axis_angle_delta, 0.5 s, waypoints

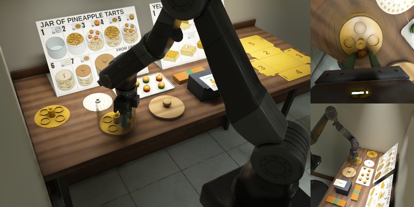R 519 205 31, -1 0 -100, 71 -70 0, 40. Base. Camera -199 518 739, 67 -40 -63, -48 -87 4

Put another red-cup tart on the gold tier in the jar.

position: 1.0 -0.4 7.9
base: 0.0 0.0 0.0
